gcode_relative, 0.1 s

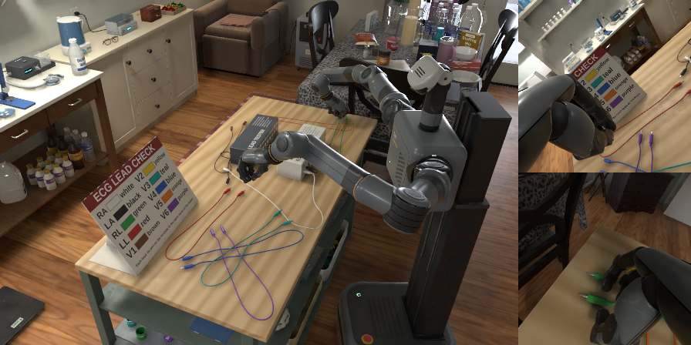R 216 -794 19, -3 -32 -95, -93 37 -10, 12, tips 18 27 108, 26 66 109, 6 44 74, -13 40 66. L 614 141 296, 17 -10 -98, -83 52 -20, 0, tips 16 -42 121, 24 -53 125, 6 -51 124, -13 -52 121. Base. Camera 564 1322 1129, 2 -82 -57, -100 -2 0

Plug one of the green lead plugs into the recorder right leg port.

T1 G91 G1 X0.0 Y0.0 Z-3.4 A0.0 B-0.1 C-0.3 S11.5
